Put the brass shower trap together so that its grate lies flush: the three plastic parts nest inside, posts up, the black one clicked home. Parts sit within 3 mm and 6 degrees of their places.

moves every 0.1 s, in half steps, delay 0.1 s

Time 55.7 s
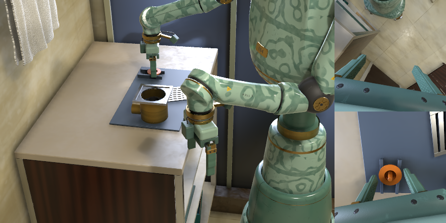C533 R478756711500600500503500400062e541670695 L513724535501600500535500406110e583681542

R500500500
R500500500500500500460
R500500500500500500460
R500498500500500500460
R500498500500500500490
R500498500500500500490
R500498500500500500490
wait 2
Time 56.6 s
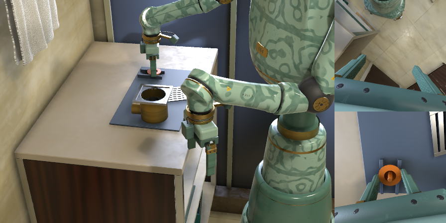C533 R478757711500600500503500400050e541670695 L513724535501600500535500406110e583681542

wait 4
R500496500500496500500
R500494500501486501500
R500492500501472501500
R501492501500456500500
R501492501500444500500
R501492501500438500500
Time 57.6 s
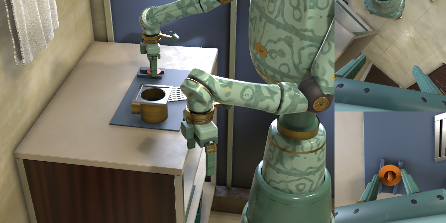C533 R478756710500600500518500402050e542670696 L512724535501600500535500406110e583681542

R500492503501438499500
R500494503503438500500
R500494503501434501500
R501492501500432500500
R501492501501434499500
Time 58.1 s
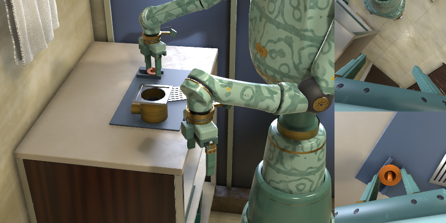C533 R478756710500600500566500425050e541668699 L512724535501600500535500406110e583681542

R500494503503436500500
R500494503501434501500
R501494501500434500500
R500492503501432499500
R500494503503434500500
